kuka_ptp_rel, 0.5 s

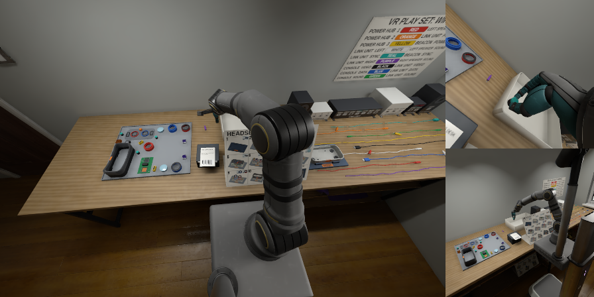R joints -13 22 5 99 -32 27 45, 560 131 1006, 0 0 -100, 100 -6 0, 4, tips 13 27 104, 13 50 106, 5 38 53. Torso joints 577. Base. Head -5 55. Camera 11 153 1538, 57 -5 -82, -9 -100 0

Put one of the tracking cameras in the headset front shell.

PTP_REL {A1 45.73, A2 4.90, A3 28.47, A4 -0.97, A5 27.49, A6 1.53, A7 -60.15}
GRIP(0.0)
